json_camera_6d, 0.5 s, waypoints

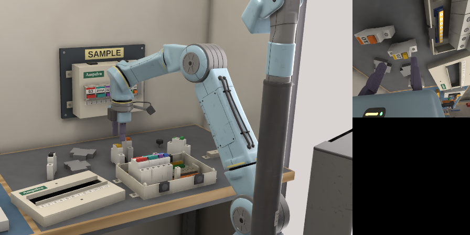R -172 61 1584, -4 96 28, 45 26 -85, 56. Base. Camera 621, 4 -96 -28
{"arm": {"position": [-0.172, 0.061, 1.584], "rotation": [0.892, -0.094, 0.441, 0.450, 0.265, -0.853], "gripper": 0.056}, "base": [0.000, 0.000, 0.000]}

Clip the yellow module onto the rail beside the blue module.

{"arm": {"position": [-0.173, 0.099, 1.596], "rotation": [0.888, -0.096, 0.449, 0.458, 0.265, -0.849], "gripper": 0.056}, "base": [0.000, 0.000, 0.000]}
